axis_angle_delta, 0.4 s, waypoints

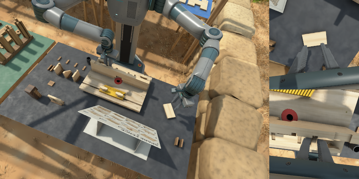R 518 -28 917, 0 0 -100, -17 -99 0, 20. L 704 454 930, 0 0 -100, -93 -38 0, 40. Base. Camera 1116 159 1748, -49 3 -87, -18 98 13

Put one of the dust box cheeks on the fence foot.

right position: 0.2 -0.6 6.4; rotation: 0.41 -0.91 0.08 0.1
left position: 0.0 0.0 0.0; rotation: 0.97 0.25 0.03 0.1
base: 0.0 0.0 0.0
